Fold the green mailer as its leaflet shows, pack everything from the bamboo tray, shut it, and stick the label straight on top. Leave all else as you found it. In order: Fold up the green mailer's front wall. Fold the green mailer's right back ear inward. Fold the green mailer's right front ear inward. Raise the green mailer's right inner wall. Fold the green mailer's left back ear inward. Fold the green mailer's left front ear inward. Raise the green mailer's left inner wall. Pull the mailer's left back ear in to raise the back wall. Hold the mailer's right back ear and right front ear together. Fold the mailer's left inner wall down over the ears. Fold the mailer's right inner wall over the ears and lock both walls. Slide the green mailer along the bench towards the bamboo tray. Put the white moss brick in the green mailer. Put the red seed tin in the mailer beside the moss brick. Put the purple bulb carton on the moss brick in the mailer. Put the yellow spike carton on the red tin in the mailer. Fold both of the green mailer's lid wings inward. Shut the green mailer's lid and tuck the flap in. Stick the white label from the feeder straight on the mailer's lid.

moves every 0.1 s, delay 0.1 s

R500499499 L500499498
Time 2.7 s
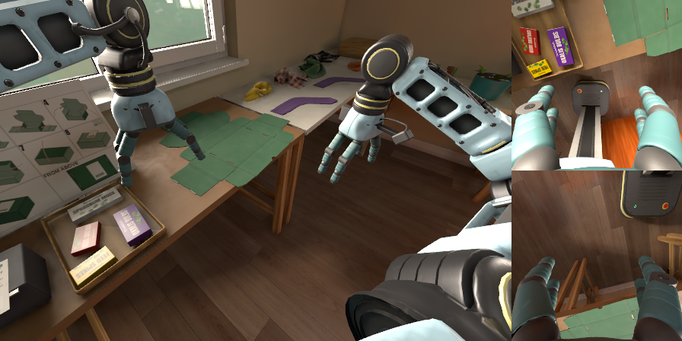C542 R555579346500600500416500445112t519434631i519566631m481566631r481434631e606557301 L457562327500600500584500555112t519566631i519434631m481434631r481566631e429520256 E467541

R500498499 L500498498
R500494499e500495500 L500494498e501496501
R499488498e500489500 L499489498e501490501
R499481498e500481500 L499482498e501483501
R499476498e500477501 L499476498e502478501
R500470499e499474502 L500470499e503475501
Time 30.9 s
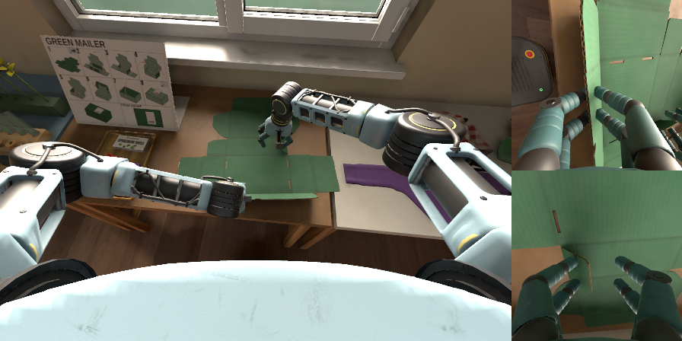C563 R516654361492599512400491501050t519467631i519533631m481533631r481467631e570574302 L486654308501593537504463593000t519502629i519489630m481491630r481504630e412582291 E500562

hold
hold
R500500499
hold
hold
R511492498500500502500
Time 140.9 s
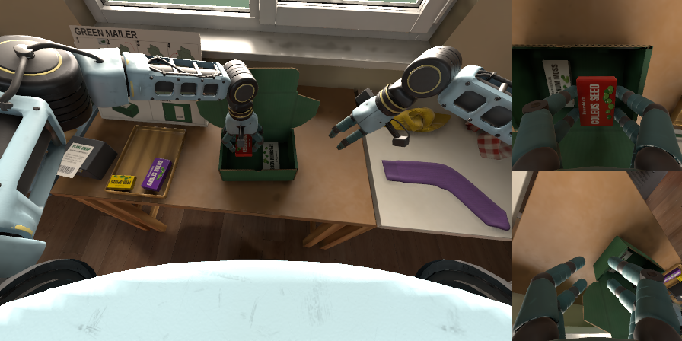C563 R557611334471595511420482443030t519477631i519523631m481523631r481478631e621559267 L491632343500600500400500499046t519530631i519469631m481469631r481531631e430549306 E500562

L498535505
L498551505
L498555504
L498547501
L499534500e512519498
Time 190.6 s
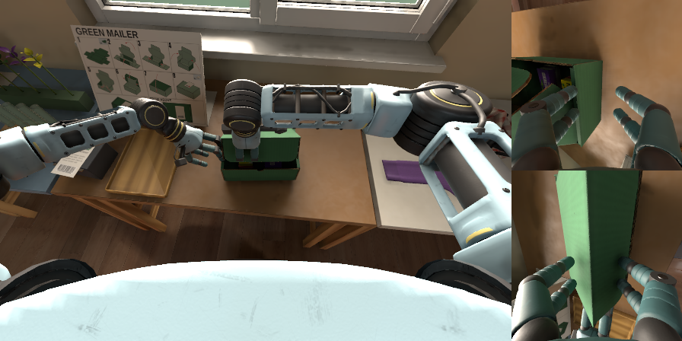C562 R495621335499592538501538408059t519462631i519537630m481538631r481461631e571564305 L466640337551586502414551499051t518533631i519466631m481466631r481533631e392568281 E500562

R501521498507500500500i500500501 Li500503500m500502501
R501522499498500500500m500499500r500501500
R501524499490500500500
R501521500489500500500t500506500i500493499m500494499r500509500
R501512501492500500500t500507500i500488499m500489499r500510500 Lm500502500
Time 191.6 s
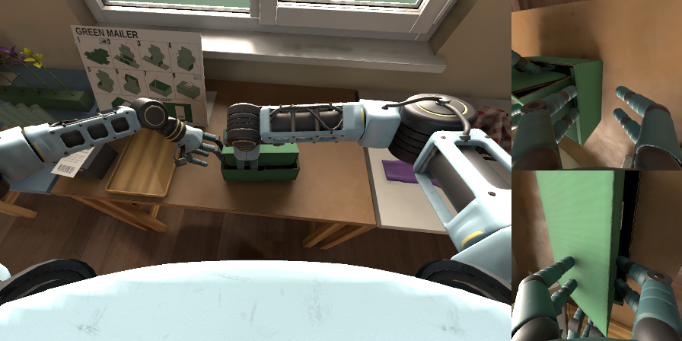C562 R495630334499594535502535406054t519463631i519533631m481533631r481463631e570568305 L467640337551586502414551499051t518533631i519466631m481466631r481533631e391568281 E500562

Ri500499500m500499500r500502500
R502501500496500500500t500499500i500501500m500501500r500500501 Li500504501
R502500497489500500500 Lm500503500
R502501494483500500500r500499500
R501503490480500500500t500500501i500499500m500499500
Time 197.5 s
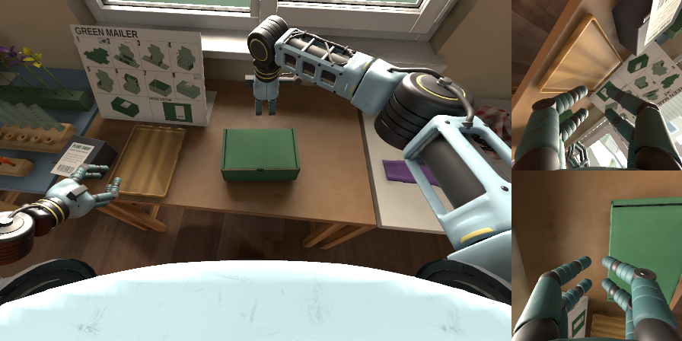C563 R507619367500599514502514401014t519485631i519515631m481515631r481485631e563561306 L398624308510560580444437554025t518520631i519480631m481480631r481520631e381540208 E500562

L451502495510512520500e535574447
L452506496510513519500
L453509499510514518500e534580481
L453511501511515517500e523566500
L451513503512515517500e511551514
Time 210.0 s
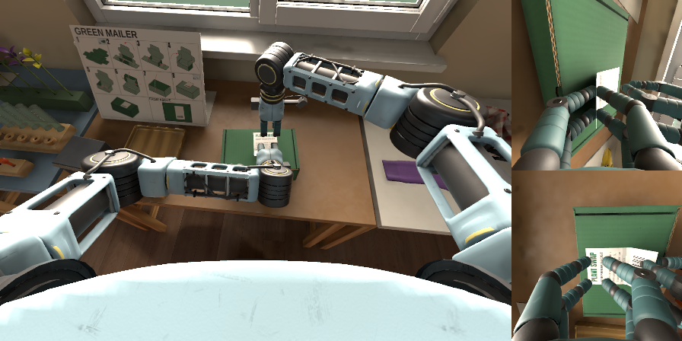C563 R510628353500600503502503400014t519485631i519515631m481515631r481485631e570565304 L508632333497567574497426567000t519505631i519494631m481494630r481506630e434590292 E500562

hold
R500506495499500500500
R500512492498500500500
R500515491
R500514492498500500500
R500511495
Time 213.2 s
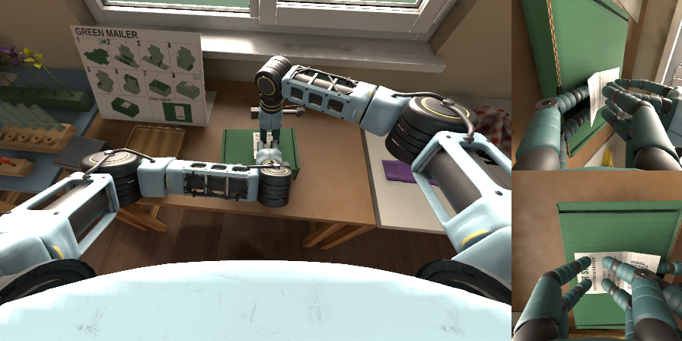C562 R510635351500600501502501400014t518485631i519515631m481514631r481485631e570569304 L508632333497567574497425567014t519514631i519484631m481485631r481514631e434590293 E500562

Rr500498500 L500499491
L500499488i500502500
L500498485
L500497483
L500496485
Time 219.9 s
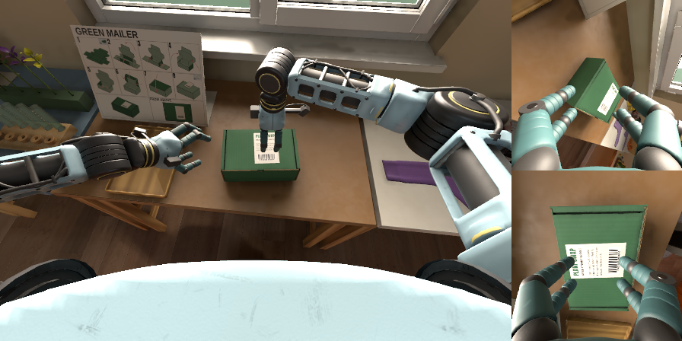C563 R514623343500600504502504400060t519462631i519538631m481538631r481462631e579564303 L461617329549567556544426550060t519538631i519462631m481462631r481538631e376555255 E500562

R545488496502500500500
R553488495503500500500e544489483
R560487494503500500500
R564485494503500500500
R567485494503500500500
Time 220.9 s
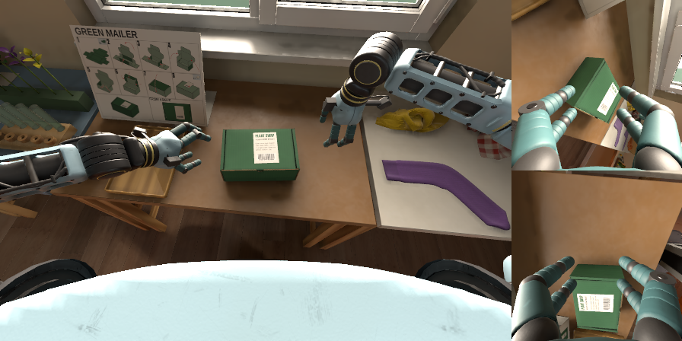C563 R553614341500599511502511401060t519462631i519538631m481538631r481462631e610558284 L461617329549567556544426550060t519538631i519462631m481462631r481538631e375555256 E500562

hold
hold
hold
hold
hold
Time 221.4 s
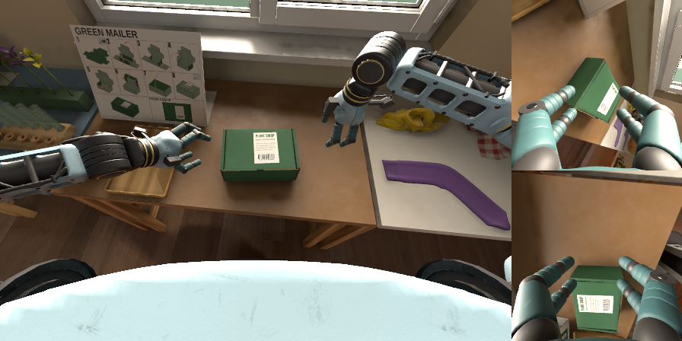C563 R553613341500599510502510401060t519462631i519538631m481538631r481462631e611557284 L461617329549567556544426550060t519538631i519462631m481462631r481538631e376555255 E500562

hold
hold
hold
hold
hold
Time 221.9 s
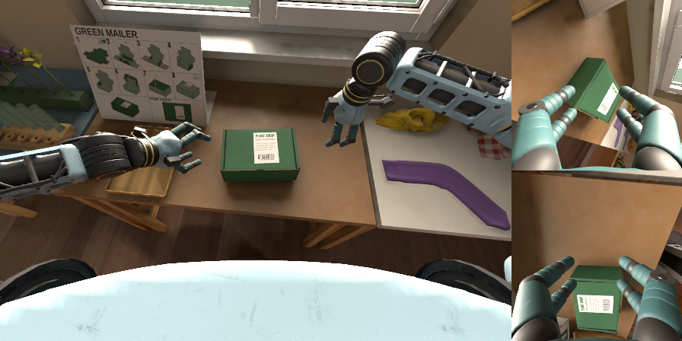C563 R553613341500599510502510401060t519462631i519538631m481538631r481462631e611557284 L461617329549567556544426550060t519538631i519462631m481462631r481538631e376555255 E500562

done
